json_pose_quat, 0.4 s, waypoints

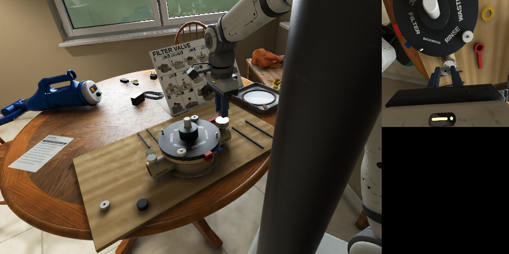R 323 435 158, 0 0 -100, 55 83 0, 26. Base. Camera -214 145 529, 64 51 -57, 56 -82 -10
{"arm": {"position": [0.323, 0.435, 0.158], "rotation": [0.002, -0.289, -0.957, -0.001], "gripper": 0.026}, "base": [0.000, 0.000, 0.000]}

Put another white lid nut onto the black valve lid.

{"arm": {"position": [0.279, 0.422, 0.162], "rotation": [0.002, -0.149, -0.989, -0.002], "gripper": 0.014}}
